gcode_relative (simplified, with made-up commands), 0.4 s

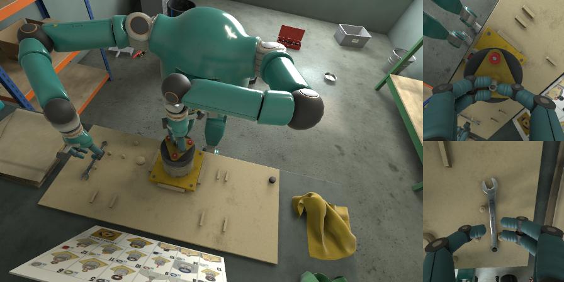R 460 -301 53, 0 1 -100, 1 -100 -1, 22, tips 0 -20 130, 12 19 131, -12 19 131. L 391 7 175, 0 0 -100, 82 57 0, 7, tips 0 13 130, 12 -11 131, -12 -11 130. Base. Camera 774 139 766, -59 -4 -81, -23 97 12

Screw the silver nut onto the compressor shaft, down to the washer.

T1 G91 G1 X0.0 Y0.0 Z0.0 A0.0 B0.0 C0.0 S22.6
T2 G91 G1 X0.3 Y-0.6 Z-1.4 A0.0 B-0.2 C-19.7 S6.0
T2 M100 (thumb) 0.0 3.3 0.0
T2 M100 (index) 0.0 1.2 0.2
T2 M100 (middle) 0.0 0.7 0.1
